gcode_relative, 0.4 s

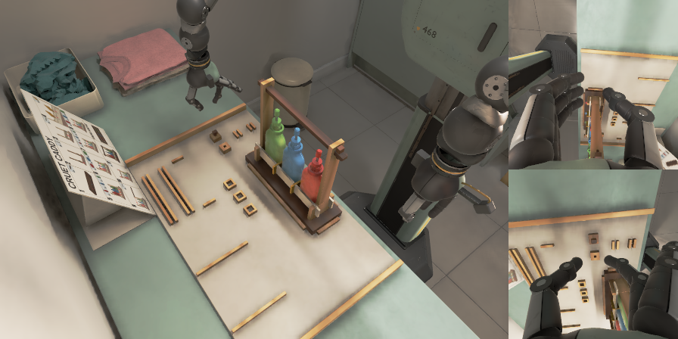R 507 -450 172, -4 0 -100, -100 0 4, 33, tips 0 -26 145, 23 100 131, 0 25 147, -23 102 129. L 381 196 310, 0 0 -100, 100 1 0, 29, tips 0 24 145, 23 -22 146, 0 -22 146, -23 -22 146. Base. Camera 855 327 949, -33 -50 -80, -83 56 -1

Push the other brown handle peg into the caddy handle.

T1 G91 G1 X0.6 Y0.1 Z-65.6 A0.0 B0.0 C0.0 S33.6
